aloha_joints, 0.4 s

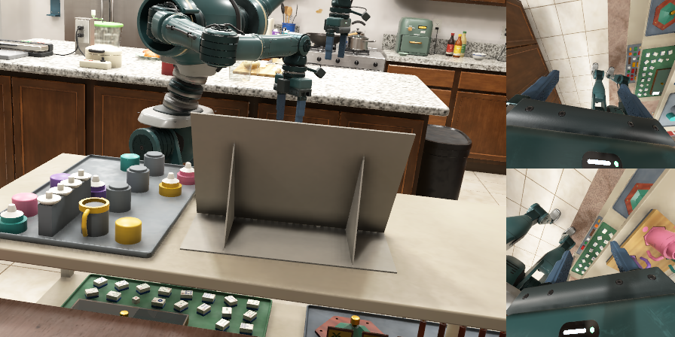R joints 84 33 -88 113 -95 91 15, 392 -89 154, 0 -1 -100, 91 -43 0, 71. L joints -22 127 34 117 123 -80 42, 372 282 310, 0 0 -100, 0 -100 0, 110. Torso joints 449. Base. Camera 1041 -1583 494, -43 85 -29, 88 47 8
[-0.388, 2.220, 0.585, 2.043, 2.151, -1.395, 0.735, 1.00, 1.473, 0.571, -1.535, 1.971, -1.655, 1.592, 0.267, 0.64, 0.449, 0.000, 0.000, 0.000]

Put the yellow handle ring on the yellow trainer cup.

[-0.388, 2.220, 0.585, 2.043, 2.151, -1.395, 0.735, 1.00, 1.464, 0.739, -1.526, 2.068, -1.656, 1.591, 0.246, 0.64, 0.449, 0.000, 0.000, 0.000]
